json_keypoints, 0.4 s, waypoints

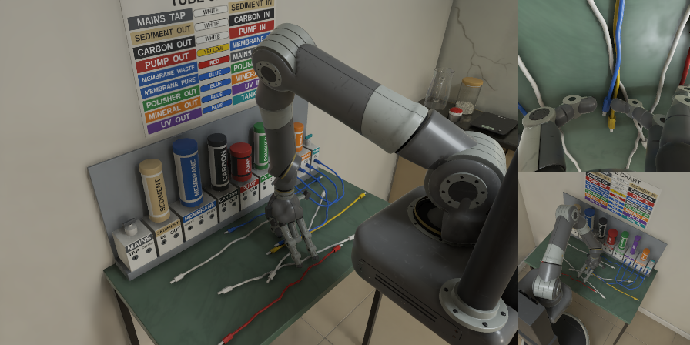R 506 1 873, -4 1 -100, -99 12 4, 21, tips 0 -23 158, 30 122 159, 0 21 160, -30 125 157. Base. Camera -139 623 1715, 65 -53 -55, -63 -78 0
{"arm": {"points": [511.0, 0.0, 992.8, 526.9, -1.6, 872.1, 486.0, 3.5, 873.7], "thumb": [0.0, -23.4, 157.9], "index": [30.3, 122.0, 159.4], "middle": [0.0, 21.2, 160.1], "ring": [-30.3, 124.6, 157.1]}, "base": [0.0, 0.0, 0.000]}

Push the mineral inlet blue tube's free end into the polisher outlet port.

{"arm": {"points": [527.0, -7.1, 991.7, 543.0, -11.7, 871.1, 503.4, -0.8, 872.4], "thumb": [0.0, -23.5, 157.8], "index": [30.3, 125.8, 155.7], "middle": [0.0, 21.1, 160.0], "ring": [-30.3, 125.0, 157.1]}, "base": [0.2, 0.0, 0.001]}
